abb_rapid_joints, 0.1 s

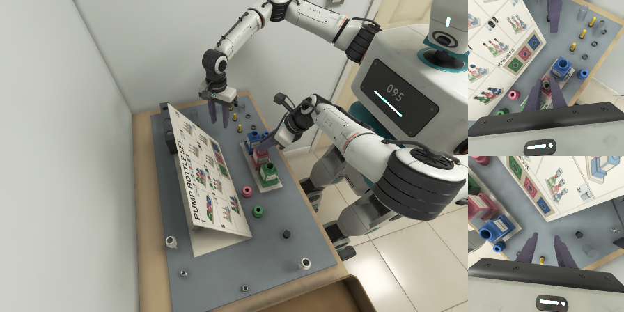R joints 110 47 -124 85 106 -73 -13, 520 -319 116, 0 0 -100, 71 -71 0, 43. L joints 105 2 -109 107 70 -54 70, 410 -141 137, 35 -36 -86, -71 -70 0, 21. Torso joints 366. Base. Camera 645 308 754, -16 -57 -81, -96 30 -1
T_ROB_R: MoveAbsJ [110.1,46.8,-123.7,85.3,105.7,-72.9,-12.9], vmax, fine, tool0;
T_ROB_R: g_MoveTo 43.4;
T_ROB_L: MoveAbsJ [105.3,1.7,-108.5,106.8,69.5,-54.4,70.4], vmax, fine, tool0;
T_ROB_L: g_MoveTo 21.0;
Set_torso [366.0];
Set_base [0.0,0.0,0.0];

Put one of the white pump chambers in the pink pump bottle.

T_ROB_L: MoveAbsJ [105.2,1.7,-108.7,106.8,69.6,-54.4,70.3], vmax, fine, tool0;
T_ROB_L: g_MoveTo 35.0;
